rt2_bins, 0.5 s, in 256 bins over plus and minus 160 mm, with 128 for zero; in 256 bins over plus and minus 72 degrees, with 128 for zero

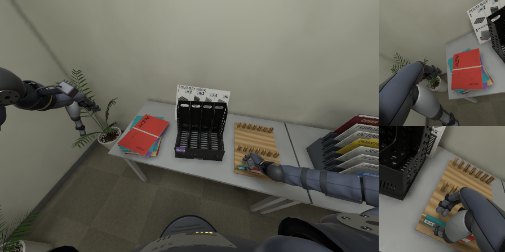R 409 -365 854, 8 23 -97, 94 -33 0, 24, tips 15 27 124, 24 66 125, 7 66 125, -10 41 66, -21 40 59. L 468 308 1244, 0 0 -100, -100 0 0, 96, tips 15 12 123, 21 -106 124, 4 -106 125, -12 -107 122, -28 -104 102. Base. Head -6 49. Camera 127 -7 1561, 66 -6 -75, -10 -100 0

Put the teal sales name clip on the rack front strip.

0 129 127 106 128 128 128 193 128 128 128 128 128 128 128 128 128 128 128 128 128 128 128 128 128 128 128 128 128 0 128 128 128 128 128 128 128 128 128 128 128 128 128 128 128 128 128 128 128 128
